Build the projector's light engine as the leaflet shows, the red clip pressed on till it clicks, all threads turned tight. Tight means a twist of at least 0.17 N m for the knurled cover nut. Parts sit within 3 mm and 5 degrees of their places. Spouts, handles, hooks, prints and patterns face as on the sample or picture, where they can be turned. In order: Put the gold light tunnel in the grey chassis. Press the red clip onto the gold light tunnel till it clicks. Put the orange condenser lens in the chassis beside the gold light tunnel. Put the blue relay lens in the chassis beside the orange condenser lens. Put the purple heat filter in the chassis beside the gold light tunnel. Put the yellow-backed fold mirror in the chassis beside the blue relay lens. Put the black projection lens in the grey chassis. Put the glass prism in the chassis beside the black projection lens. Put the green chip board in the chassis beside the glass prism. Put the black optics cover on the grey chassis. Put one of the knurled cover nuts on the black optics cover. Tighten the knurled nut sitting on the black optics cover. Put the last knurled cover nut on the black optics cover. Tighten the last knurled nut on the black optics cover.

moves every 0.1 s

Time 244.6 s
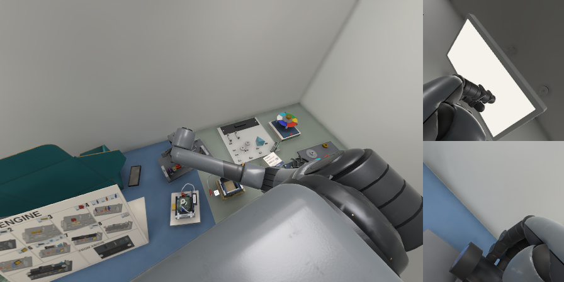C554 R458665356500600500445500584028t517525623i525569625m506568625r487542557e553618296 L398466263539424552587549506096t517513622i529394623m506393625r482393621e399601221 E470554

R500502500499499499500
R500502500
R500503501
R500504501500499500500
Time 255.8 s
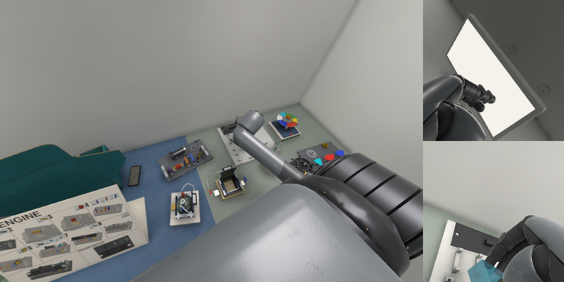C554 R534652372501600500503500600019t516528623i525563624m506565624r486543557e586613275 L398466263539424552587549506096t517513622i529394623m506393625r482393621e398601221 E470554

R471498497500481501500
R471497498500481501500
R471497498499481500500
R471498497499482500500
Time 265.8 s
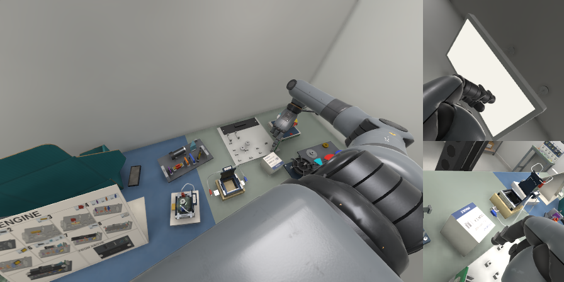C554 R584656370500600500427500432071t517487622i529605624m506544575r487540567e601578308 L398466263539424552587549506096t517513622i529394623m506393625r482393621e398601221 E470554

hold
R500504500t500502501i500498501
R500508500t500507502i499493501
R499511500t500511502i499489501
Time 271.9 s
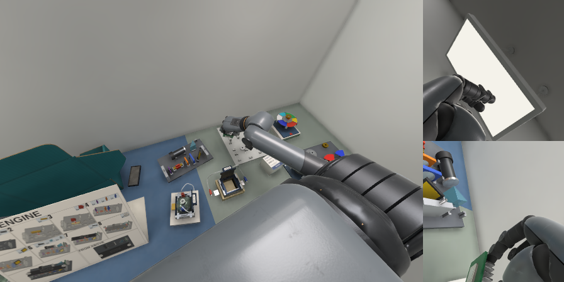C554 R520650372504592538409487540018t517522624i525568625m506545563r486543556e598602280 L398466263539424552587549506096t517513622i529394623m506393625r482393621e398601221 E470554

R465497504495519501500
R466497504494518502500
R467497503493517502500
R468497502492517503500
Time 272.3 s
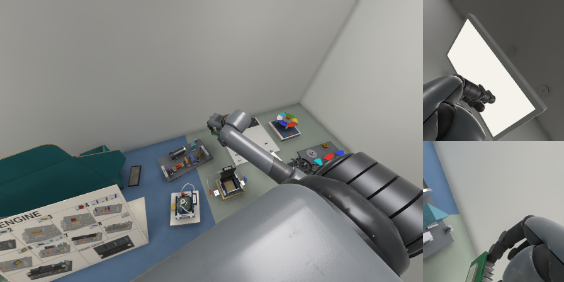C554 R505649373511596526424491565018t517522624i525568625m506545563r486543556e579615282 L398466263539424552587549506096t517513622i529394623m506393625r482393621e398601221 E470554

R469498503492517504500
R469500503492517505500
R471503503492516506500
R474509503492516506500
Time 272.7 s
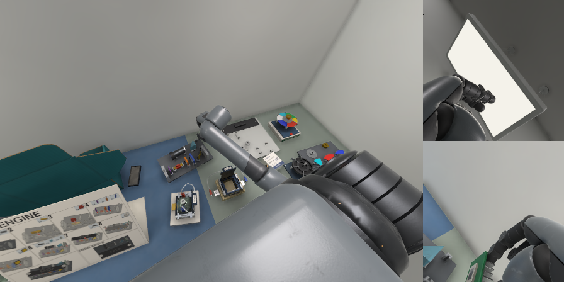C554 R494649374509599513441495581018t517522624i525568625m506545563r486543556e562620285 L398466263539424552587549506096t517513622i529394623m506393625r482393621e399601221 E470554

R479515502493515506500t502514497
R488519501494513506500
R497520501496511505500
R501519501498506503500
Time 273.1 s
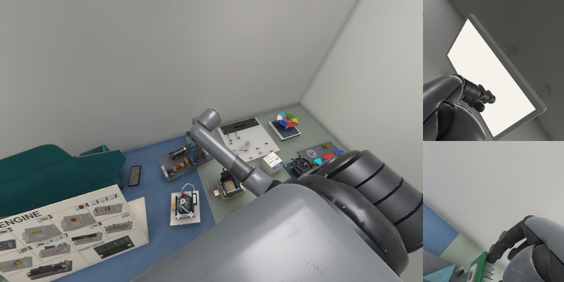C554 R486657374502600501462500592018t517523624i525568625m506545563r486543556e552622285 L398466263539424552587549506096t517513622i529394623m506393625r482393621e399601221 E470554

R501516500
R501509500
hold
hold
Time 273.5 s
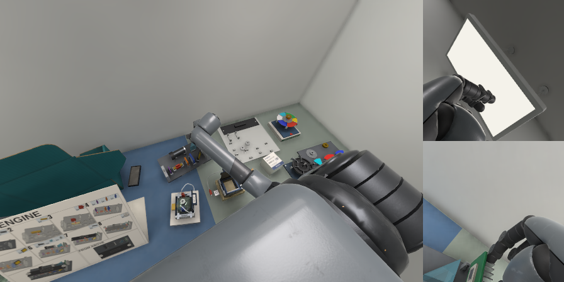C554 R486662374501600500463500593018t517523624i525568625m506545563r486543556e552622284 L398466263539424552587549506096t517513622i529394623m506393625r482393621e398601221 E470554

hold
R500500500500500501500
R500502500499500502500
R500503501498500502500
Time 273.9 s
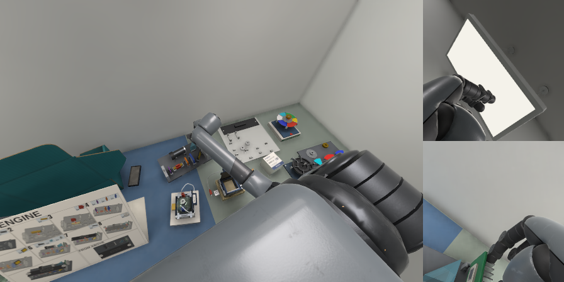C554 R486662375499600499463501593018t517523624i525568625m506545563r486543556e552622284 L398466263539424552587549506096t517513622i529394623m506393625r482393621e398601221 E470554

R500503501498500501500
R500503501498500501500
R500504500
R500505500
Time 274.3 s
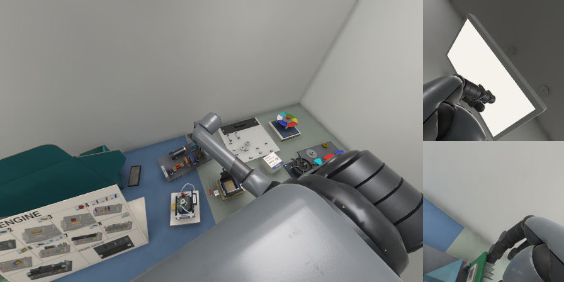C554 R486664375498600497463502593018t517523624i525568625m506545563r486543556e552622284 L398466263539424552587549506096t517513622i529394623m506393625r482393621e399601221 E470554

R501505500
R501505500
R500505500
R499505500
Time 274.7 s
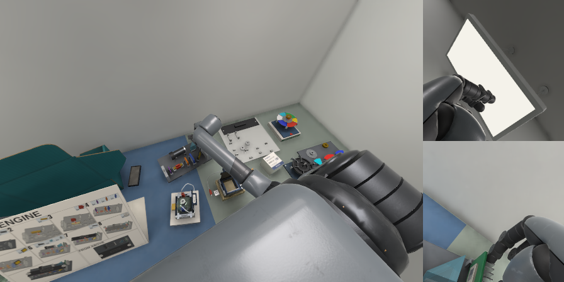C554 R486666375498600497463502593018t517523624i525568625m506545563r486543556e551622284 L398466263539424552587549506096t517513622i529394623m506393625r482393621e398601221 E470554

R500505500e504499502
R500505500e506499503
R500506500
R500505500
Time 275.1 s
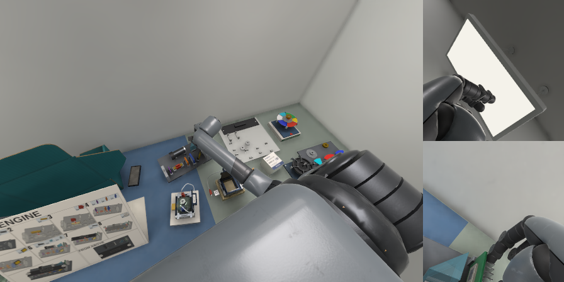C554 R486669375498600497463502593018t517523624i525568625m506545563r486543556e553622285 L398466263539424552587549506096t517513622i529394623m506393625r482393621e398601221 E470554

R500505500
R500505499
R500505499
R500506500
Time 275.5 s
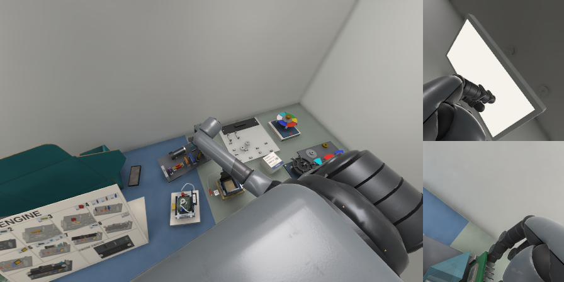C554 R486670375497600497463502593017t516523623i525568625m506545563r486543556e552622285 L398466263539424552587549506096t517513622i529394623m506393625r482393621e398601221 E470554

R500500501500500500500
R500500500
hold
hold
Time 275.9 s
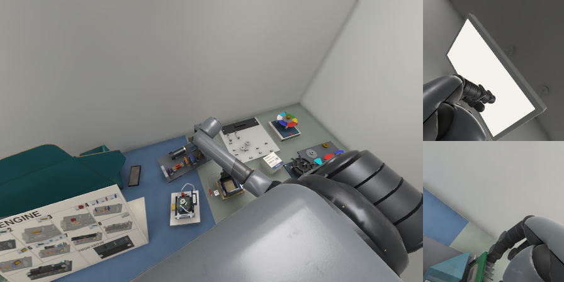C554 R486670375497600497463502593018t516522623i525568625m506545563r486543556e553622285 L398466263539424552587549506096t517513622i529394623m506393625r482393621e398601221 E470554

hold
hold
R500501500t501511498i499490497
Rt501504499i500496499
Rt500499500i500501500
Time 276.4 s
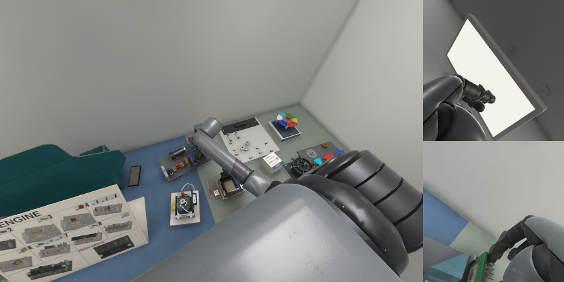C554 R486670375497600497463502593018t516522623i525568625m506545563r486543556e553622285 L398466263539424552587549506096t517513622i529394623m506393625r482393621e398601221 E470554

Ri500501500
Rt500498500i500502500
Rt500498500i500502500
Rt501495500i501506500m500500501r500500501
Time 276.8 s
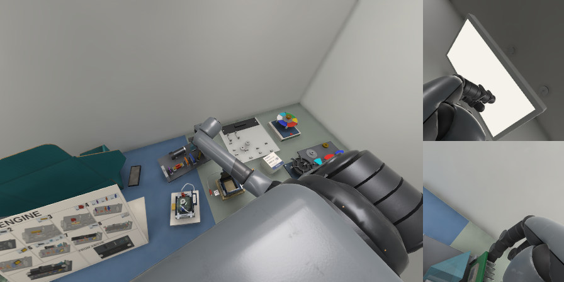C554 R486670375497600497463502593022t516520623i526571625m506545563r486543556e553622285 L398466263539424552587549506096t517513622i529394623m506393625r482393621e398601221 E470554

Rm500499505r500499505
Rt500498500m500500506r500497506
Ri500501500m500500506r500498507
Rt500501500m500500506r500499505
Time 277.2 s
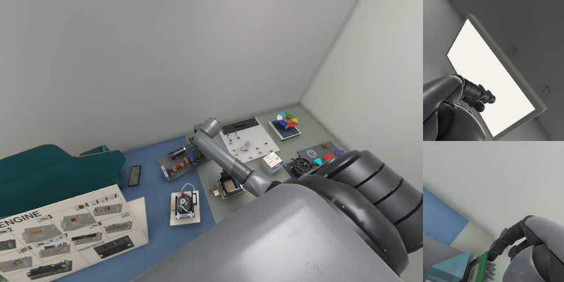C554 R486670375497600497463502593027t516517623i526576625m506545570r487540563e553622285 L398466263539424552587549506096t517513622i529394623m506393625r482393621e398601221 E470554

R500498500m500500505r500500504
R500496500m500499504r500500503
R501490500
R501483500
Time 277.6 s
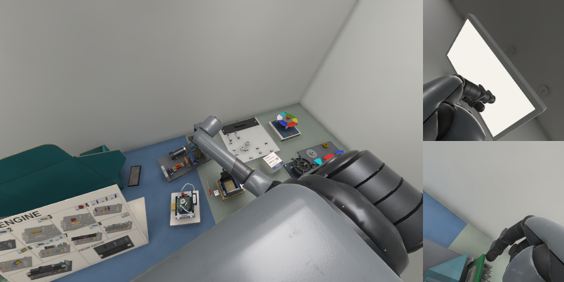C554 R486667375497600497463502593026t517517623i526575625m506544574r487540566e553622285 L398466263539424552587549506096t517513622i529394623m506393625r482393621e398601221 E470554

R500475500
R500470500
R500473500
R500481499
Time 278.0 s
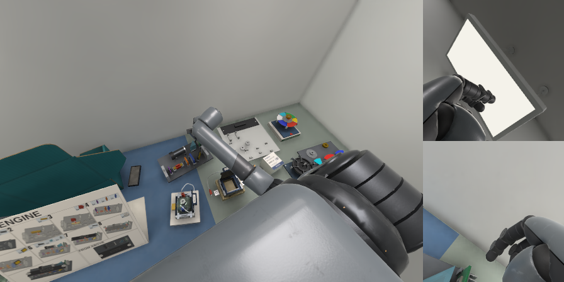C554 R486655375497600497463501593026t517518623i526575625m506544575r487540567e553621286 L398466263539424552587549506096t517513622i529394623m506393625r482393621e398601221 E470554

R500491500
R500497500
hold
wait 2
Rt500497501i500504501m500500504
